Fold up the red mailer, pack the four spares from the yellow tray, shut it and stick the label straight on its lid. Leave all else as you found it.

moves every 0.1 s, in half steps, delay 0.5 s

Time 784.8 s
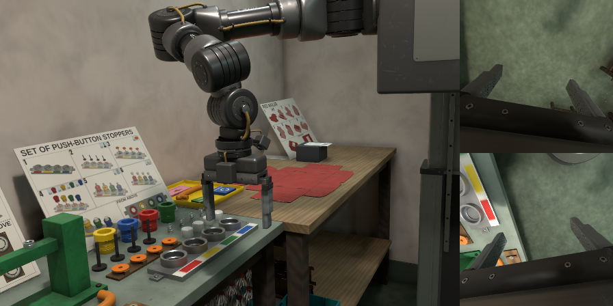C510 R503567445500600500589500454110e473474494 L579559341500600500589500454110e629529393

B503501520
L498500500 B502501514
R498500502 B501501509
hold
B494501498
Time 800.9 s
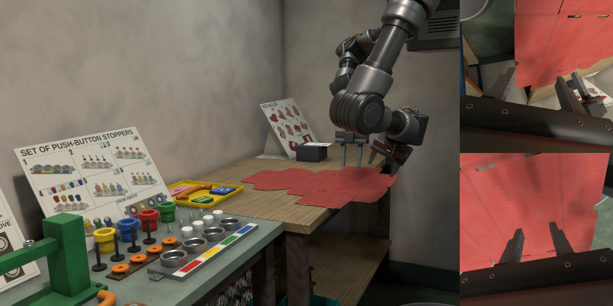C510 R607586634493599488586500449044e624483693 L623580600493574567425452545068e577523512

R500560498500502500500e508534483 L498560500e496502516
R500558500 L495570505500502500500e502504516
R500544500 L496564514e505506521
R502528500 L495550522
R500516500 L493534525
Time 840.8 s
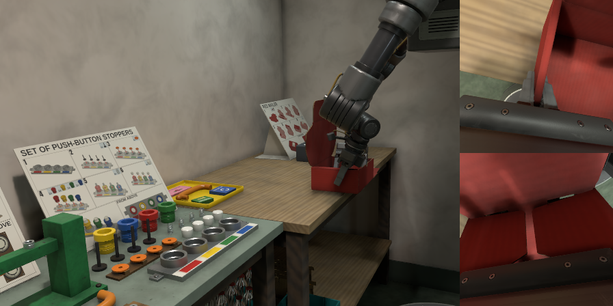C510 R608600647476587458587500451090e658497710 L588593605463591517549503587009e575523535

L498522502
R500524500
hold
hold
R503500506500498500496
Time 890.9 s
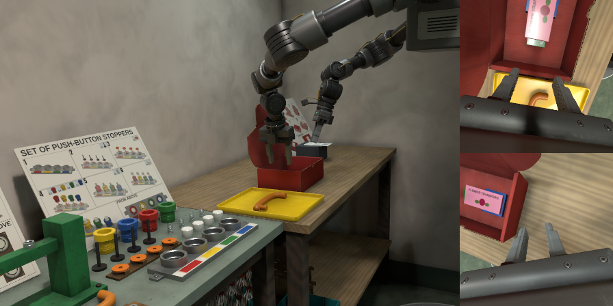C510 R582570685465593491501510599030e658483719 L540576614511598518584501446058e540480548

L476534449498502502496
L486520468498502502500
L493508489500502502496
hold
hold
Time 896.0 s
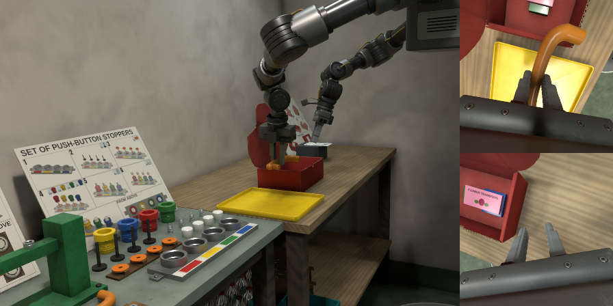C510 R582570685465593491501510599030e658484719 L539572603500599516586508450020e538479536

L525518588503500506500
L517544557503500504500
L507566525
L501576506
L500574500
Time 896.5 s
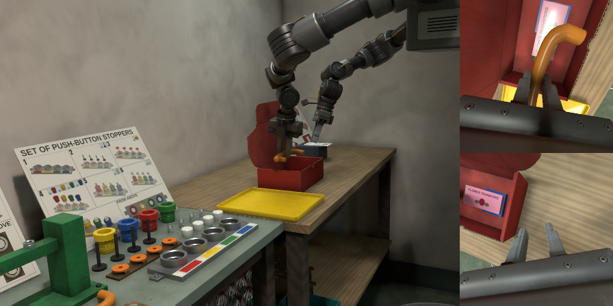C510 R582570685465593491501510599030e658484719 L546572627494598519586515451020e544481560

L500558498
L500540498
L500520498
hold
hold
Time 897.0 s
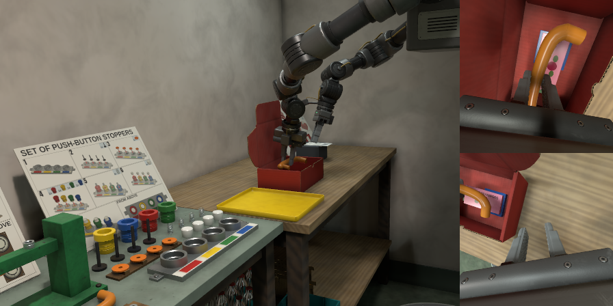C510 R583570685465593491501510599030e658484719 L550584643491597521585519451020e556488574

L498502498500500502500
hold
hold
L498500500498500502514
hold
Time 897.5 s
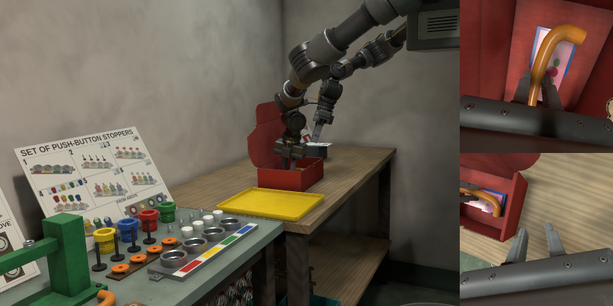C510 R583570685465593491501510599030e658484719 L551594643491597522585519452020e560492576

hold
hold
L502500500
hold
L502496500
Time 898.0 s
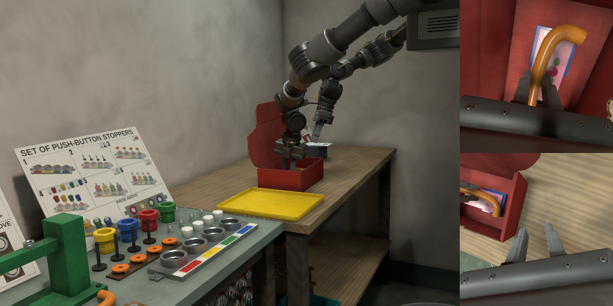C510 R583570685465593491501510599030e658484719 L551594643491597522585519452020e560492576

L500474500
L498448500
L499420496502498500500
L501408488502494498504
L506428465504482497500
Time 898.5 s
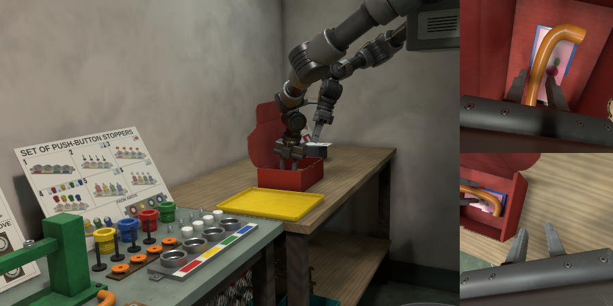C510 R582570685465593491501510599030e658484719 L550594643490597521585519451034e560492576

L511460443506472497509
L513486429508466497500
L513498427510462497500
L513506427511462495500
L513506429511464495505
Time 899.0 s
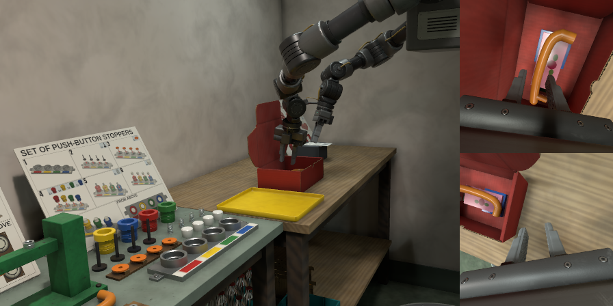C510 R582570685465593491501510599030e658484719 L550578642490597523586520453034e552485571

L513504429510464497500
L513504429510464497500
L513504427510462497500
L513504427510462497505
L513504429510464497500
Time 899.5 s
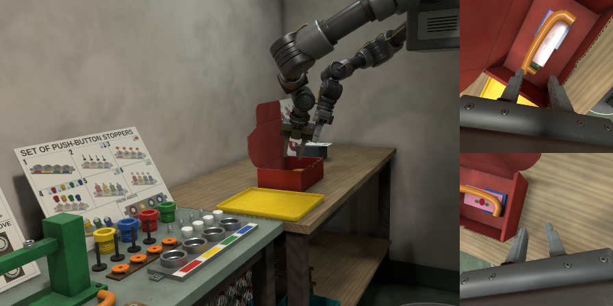C510 R582570685465593491501510599030e658484719 L553573627485595526596521480043e545488550

L511504429510466497500
L511504427510464497500
L513504427510464497504
L513506427510464497500
L511510429510464497500
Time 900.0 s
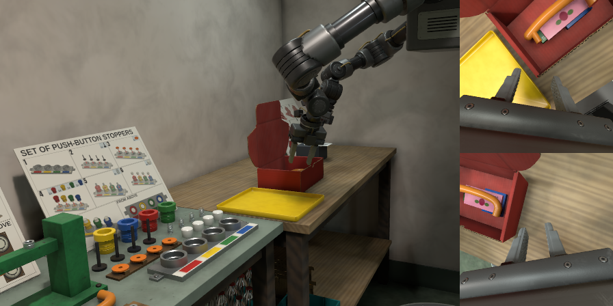C510 R582570685465593491501510599030e658484719 L557574606477593530597518519053e545493529

L513518429510464497500
L513526429510464497504
L513532427510464497500
L511538427510464499500
L511544431510466499500
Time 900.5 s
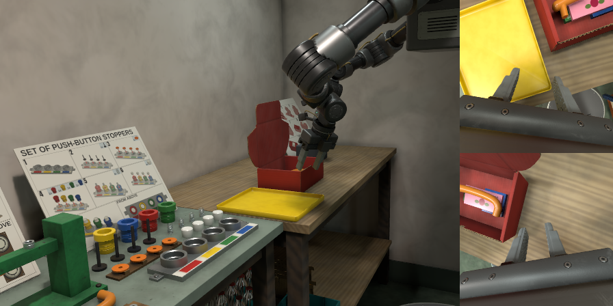C510 R582570685465593491501510599030e658484719 L560575587470591530585512551057e549496508

L505550440508470499500
L500558464506482501500
L495560491504494500500
L489552505
L485538510500500500500
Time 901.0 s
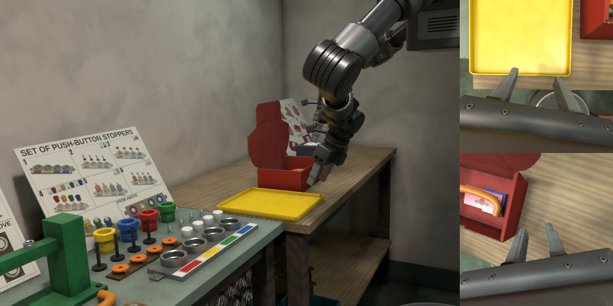C510 R582570685465593491501510599030e658484719 L563583567463589526564504577061e559498489

L480520514
L474506517
L456500527
L439500537502500502500
L428498544501500504500
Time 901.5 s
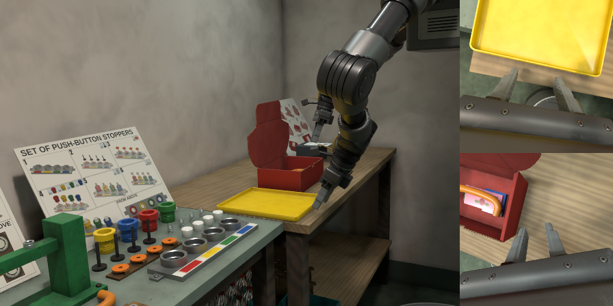C510 R582570685465593491501510599030e658484719 L563597559460588525552500586061e564503487

L428498546502500502500
L426498545502500502500e477496541
L426498545502500502500e477496543
L426498545501500504500e480498546
L426498543
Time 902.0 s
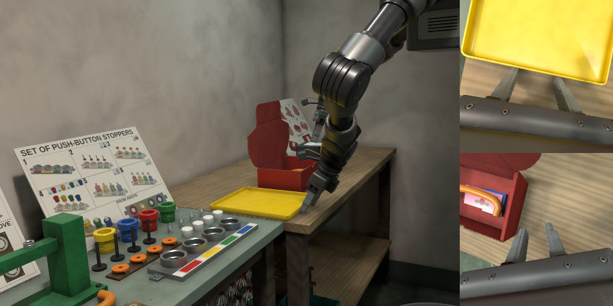C510 R583570685465593491501510599030e658484719 L553600565459588525552500586061e562504492

L426498545502500502500
L426500543502500502500
L426498545501500504500
L428498546501500504500
L428498546
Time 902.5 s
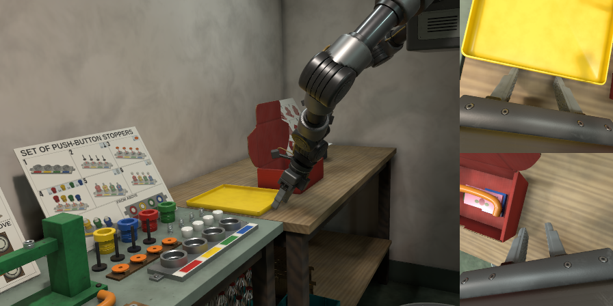C510 R583570685465593491501510599030e658484719 L533600577457586526552500586061e557503503

L428498544502500502500
L432496542503500504500
L439490537
L472478517
L502468498
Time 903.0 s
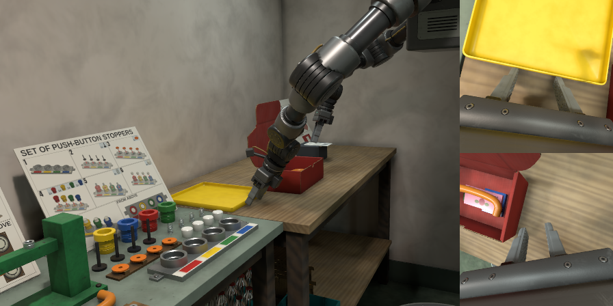C510 R582570685465593491501510599030e658483719 L513600590454585528552500585061e553503517

L511478489
hold
hold
L500500502
L502496502500502500500
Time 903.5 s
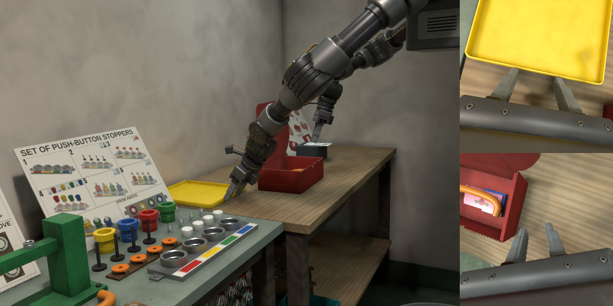C510 R582570685465593491501510599030e658483719 L498597599453583529552499585061e551502530

L506478501498508500500
L512458501494518499496
L518434502492528499500
L522418505490534497493
L523412507488536497495
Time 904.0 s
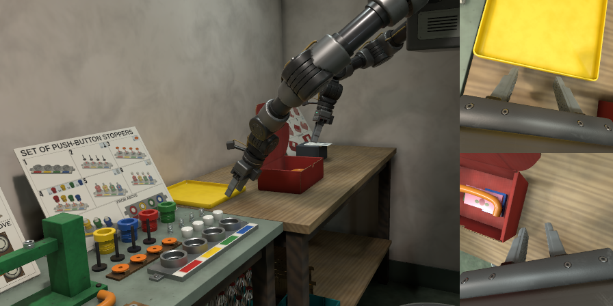C510 R582570685465593491501510599030e658483719 L499595598453583529552500585061e550501527

R500498502500498500500 L523412507488538497500
R494492503500490502500 L521418507488538497500
R487482508502482502500 L519430506489538495494
R482474512501472504500 L517444510489538495500
R478470515499466506500 L513456512488538497500
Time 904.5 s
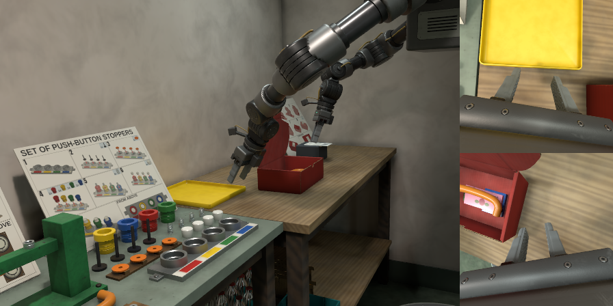C510 R582570685465593491501510599030e658483719 L503582599459585533567503574054e545492520

R476468517499464506500 L512464514488538497500
R474466517501462508500 L512466516488538497495
R474464517501462508500 L510468515488538497500
R476464517499462506500 L509468511488538497500
R476466517499462506500 L509468511488536497500
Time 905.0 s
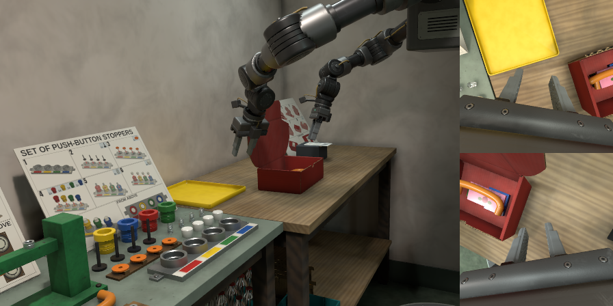C510 R580567686465593487488509599030e657481720 L508562601473589536588508547046e538478518

R476466517501462506500 L508468513488536497495
R478466517501462506500 L508468513488536497500
R478466517501462506500 L508468513488538497500
R476466517499462508500 L510468517488538497500
R476468517499462506500 L513468524488536497495
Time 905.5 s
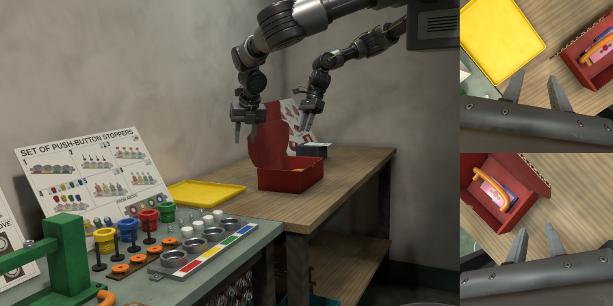C510 R573558691466590475455508589030e654473722 L511553604487593533599509513041e534470524

R476476513501464506500 L516468532488536497500
R477484507501468506500 L515470540490536497500
R480508496501480504500 L514476536492528497500
R486528486500492502500 L511482528494518499500
R494526487500498500500 L506490515496510500500
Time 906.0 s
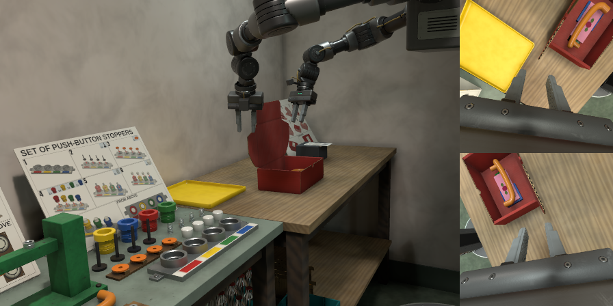C510 R567549696471588464426503567030e645465720 L513544608500597525597506478036e532461535

hold
hold
hold
hold
hold
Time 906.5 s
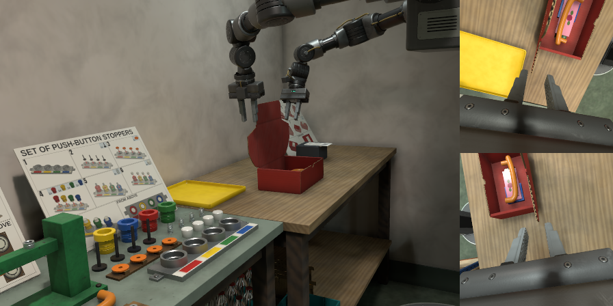C510 R562548696476587458413500549030e635462714 L517538617508598516588501452031e534453551

hold
R500498500
hold
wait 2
R495518491 L502522502
R490538481 L503546506
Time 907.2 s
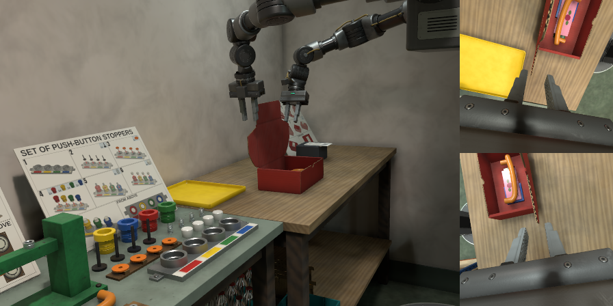C510 R561550696476588458413500549030e635463713 L517537617509598515587500451031e534453553

R487550474500502500500 L503562508
R487548476500502500494 L501562508500502500494
R488542480 L505554509
R492534485 L505542507
R495518489 L503522504
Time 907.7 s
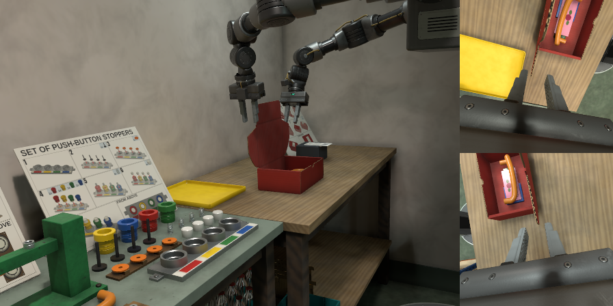C510 R561552694476587458413500549030e634464713 L518540618509598515587500451031e534454553

L500506500
hold
R502500500500500500476 L500500498500500500476
hold
hold
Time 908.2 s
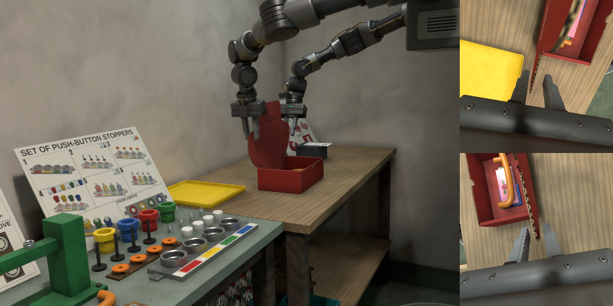C510 R558563689476587458413500549024e629471706 L518554620509598515587500450025e538462558

hold
hold
hold
R502500498500502500500 L502500500500498500500
R504500497500508500500 L504500499502490502500
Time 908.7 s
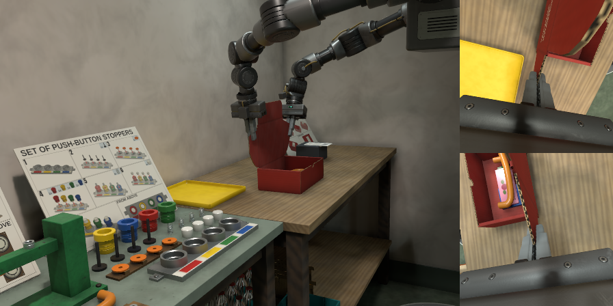C510 R558563689476587458413500549002e629472705 L518554620509598515587500450002e538463559

R509500493500516502500 L508500497502482502500
R513502490501526504500 L513500496504474502500
R516502486501534504500 L517502496503466504500
R516502486500536504500 L517500496505464505500
R516502484499536506500 L517502496506464503500
R514504482499536506500 L517502496506462503500
R514504482499536508500 L519502496508462503500
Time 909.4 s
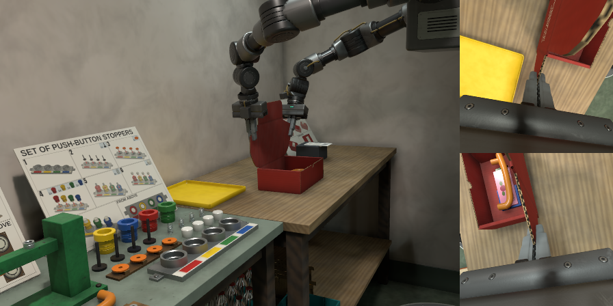C510 R559563688473587460416499555002e633473709 L519554619507598516590501456002e537464556

R512504481499538508500 L520502498508462503500
R513504479499538508500 L518502498507462505500
R511506479499536510500 L518504498509464505500
R511506479499534510500 L518504500509464505500
R509506479499534510500 L520504500510464503500
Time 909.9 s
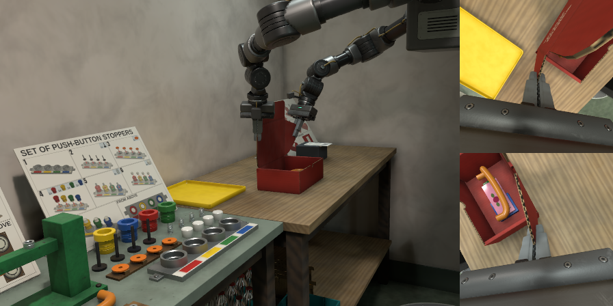C510 R563564685457586473438494579002e648479716 L523555618497598520599506487002e536468547

R507506479497536510500 L520506500510464503500
R507508479497536512500 L520506500512464503500
R507508479499534512500 L518506502512466503500
R505508478498534514500 L518506502511466505500
R503508478496534514500 L520506502513466506500
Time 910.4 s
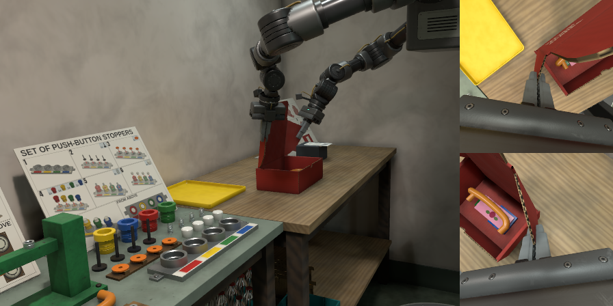C510 R566564681445583489466490594002e657487717 L528555617486596523598510518002e536473542

R503510478496532516500 L520508502513466506500
R503510478496532516500 L518508504515466506500
R503512478496532516500 L518510504517466506500
R501512478498532518500 L518510502517468506500
R500514480498530520500 L518510502519470508500
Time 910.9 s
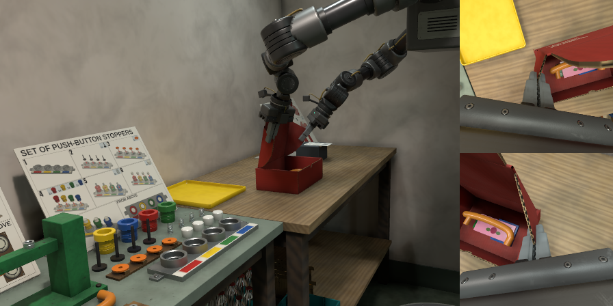C510 R568566675436576510503489599002e661497712 L533557617473593526584510553002e538479541

R500516480497528522500 L518512502521470511500
R502522482501524524500 L520518500522474515500e517530494
R506524485507518527500e441522426 L520522498522482521500e507516489
R507526489511510528500e471540424 L521524495519492525500
R509526493513502526500e501550430 L519524492515498526500
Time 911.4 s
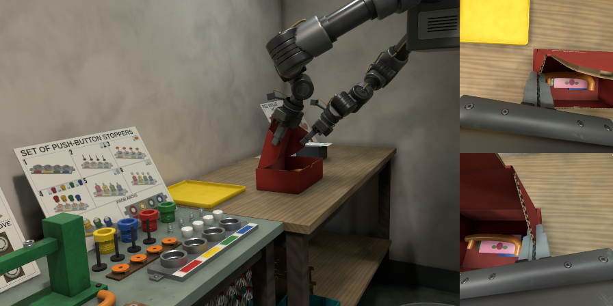C510 R568568670432567530535494593002e657504704 L538559618459587527563505577002e542486542

R508522497514496520500e516544450 L515520492509502521500e483452552
R508518501512494514500e520532466 L509516493506504517520e491460555
R504510500507496507500e514518484 L503510494503504508500e498478532
L499504496500502502500e499494508
R500502498
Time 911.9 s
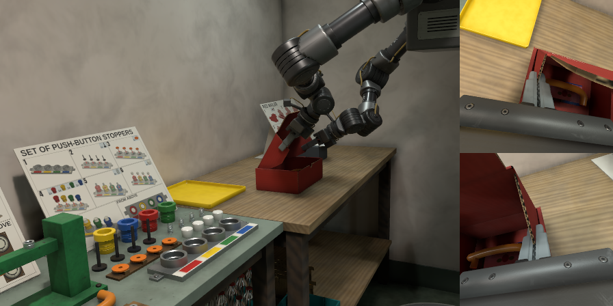C510 R569573666425548546553502585002e643509687 L543564617441573533547498588002e545491541

R500502498500498498500 L500502498
hold
L504500500500500500507
L515488494
L528474483500500500506
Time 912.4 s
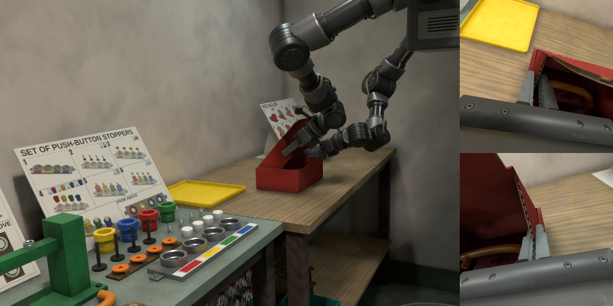C510 R571577666419534547551501586002e646516679 L545567616432562539549499587017e542482553

L536462472498504500500
L534456466496512498500
L520460466492522497500
L504470468490530497500
L495484475492522497500e475398543
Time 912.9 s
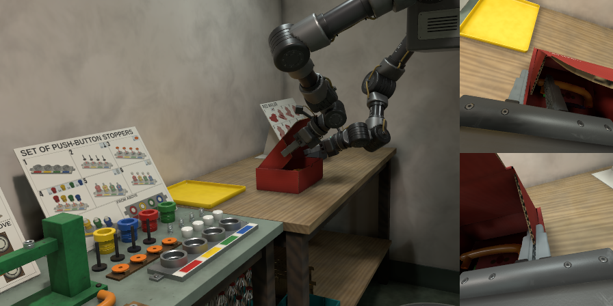C510 R571577666419534547550501586002e646517679 L545567615432563539549499587029e542483551

L491494489494510497500e487452504
Le495504471
hold
Le500512480
Le500516482
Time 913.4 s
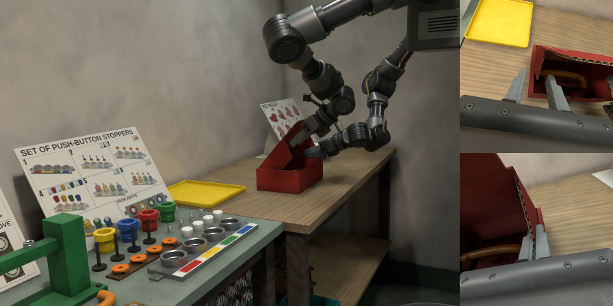C510 R571577665419534547550500586002e646517679 L553557607438565544559501581035e537472548

Le502518486
Le503516492
L500498502e505520493
Le507524493
Le509528491
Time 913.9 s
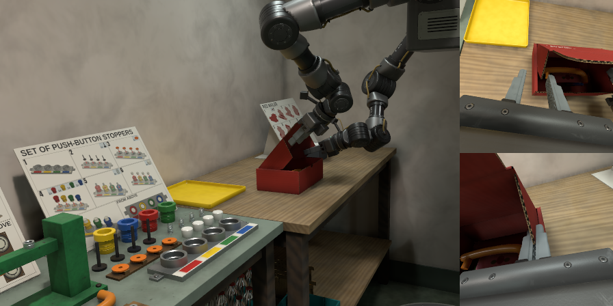C510 R571577665419534547550500586002e646517678 L552556605443568546565503576035e536468545

Le512538483
L500500502500500500505e519560460
L497494492496510498500e523576392
L492488471492520497500e518544351
L486476468492530497500e504488366
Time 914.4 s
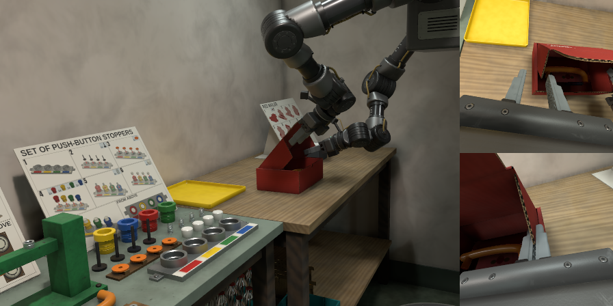C510 R571577665419534547550500586002e646516679 L552556605443568546564503576035e537474540

L487476462491534495500
L488474466487536494505
L493474475487538494500
L493472489487538492500
L493472505485536492500
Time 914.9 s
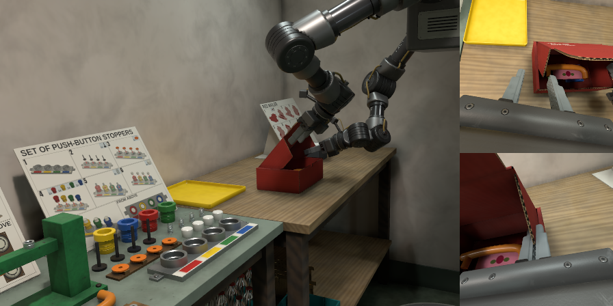C510 R571577665418534547550501587002e646516679 L552555603447570548570504572040e540483523

L492468519485536492506
L495466528485536492500
L496466530485534494500
L494464532485536494500
L494464532487536492505
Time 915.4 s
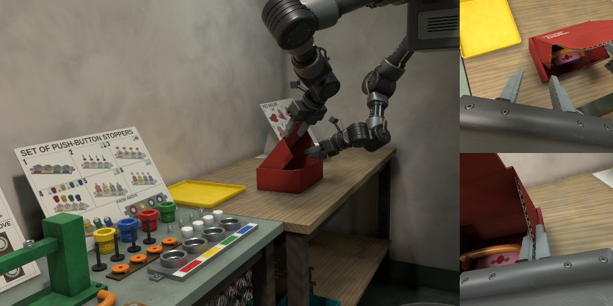C510 R571577665418534547550501587002e646516679 L550548596467577555589506545045e536468506

L494466532487536492500e491446543
L498474536487536494500e495454556
L502484547487536494500e497464574
L509498560487534494504e499480587
L515512572487536494500
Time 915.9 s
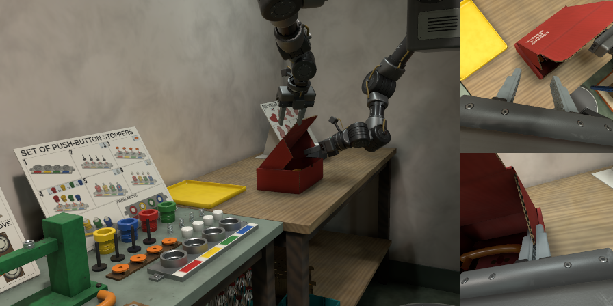C510 R571577665419534547550501586002e646516679 L548540602487584552598505516051e531451515

L519522579489536495500
L519526579487534494500
L516522568489530495500
L514516554492524497500
L510510533496516500500
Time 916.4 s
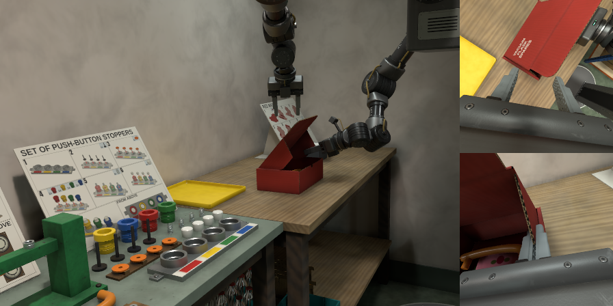C510 R571577665419534547550501586002e646516679 L548534614510591541598499480060e530441532

L504504515498506500500
hold
hold
hold
L506510497500502500500
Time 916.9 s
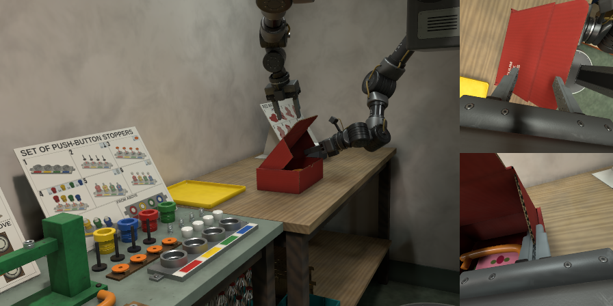C510 R571577665418534547550501587002e646516678 L553539633524593527588490453060e536443559

L513518492
L518526488
L520530486502500502495
L520538488501500504500
L513542492503500506500
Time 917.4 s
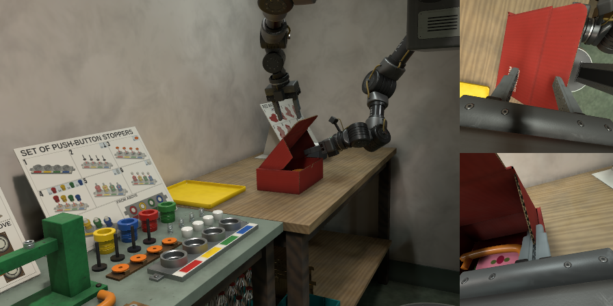C510 R571577665419534547550500586002e646516678 L553540634525593525586490451060e537443562

L504546497505500511500
L496550501508500515500
L485546506513500522500
L481542510517500528493
L476534513518500532500
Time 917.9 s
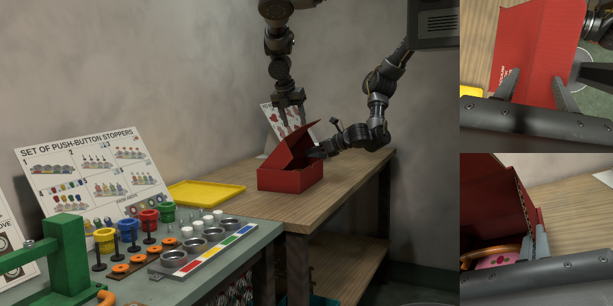C510 R571577665418533547550500587002e646517678 L558546632525593526586491450055e536448561

L476534513516500532487
L478528513513500526500
L487524506510500517500e504518502
L489518505e503512504
R498498498496498500520
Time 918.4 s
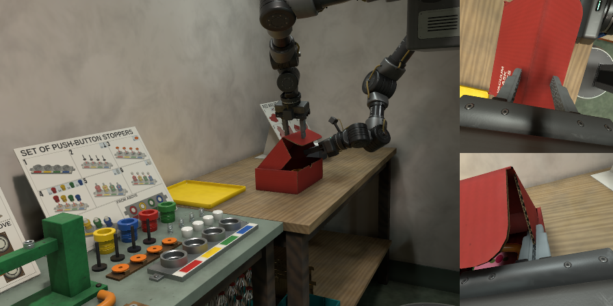C510 R571577666419533548551499586002e646517678 L557556632511593534586509450049e537455559

hold
hold
hold
R502500498498498500505
R515498490e522514499
